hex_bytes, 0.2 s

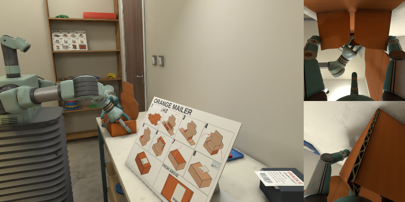R -142 423 1132, 59 80 9, -28 10 96, 11, tips 0 -21 147, 7 6 143, -9 6 143. L -240 357 1297, 32 34 -88, 75 47 46, 142, tips 0 86 145, 78 -46 142, -68 -39 147. Base. Camera 451, 0 23 97, 100 2 0

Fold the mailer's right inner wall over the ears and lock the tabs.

7FE7F07D47609497C0E6280080080081080B8018008008007FB7EC8187D07E97D9067800800800800800800800800800800800800
